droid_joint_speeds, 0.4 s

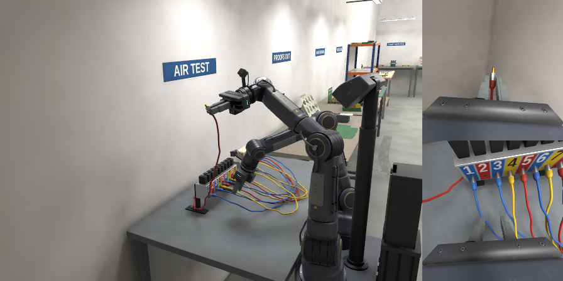R joints -45 24 -9 95 -34 57 55, 478 -26 133, 42 -4 -91, -8 -100 1, 33. L joints -84 26 -65 55 -71 92 63, 427 257 548, 44 87 -21, 90 -44 6, 13. Torso joints 433. Base. Camera -114 1181 746, 49 -83 -27, -86 -50 -4

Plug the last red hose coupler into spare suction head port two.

[-0.11, 0.25, 0.06, -0.14, 0.01, -0.04, 0.13, 0.70, -0.35, -0.14, -0.14, -0.01, -0.57, -0.43, -0.20, 1.00, 0.004, 0.000, 0.000, 0.000]
